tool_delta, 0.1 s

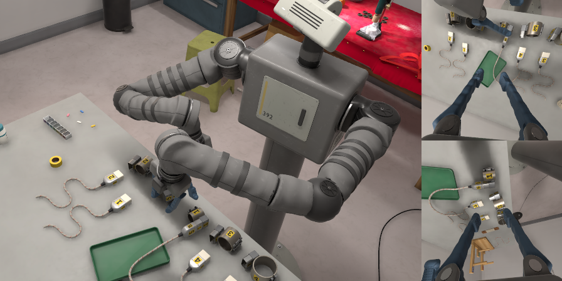R 60 965 808, 26 93 -25, 78 -5 63, 58. L -48 892 700, -12 97 23, 72 24 -65, 40. Camera 1956, 6 69 72, 100 -8 0

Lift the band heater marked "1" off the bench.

R544502554504513503500 L500500500
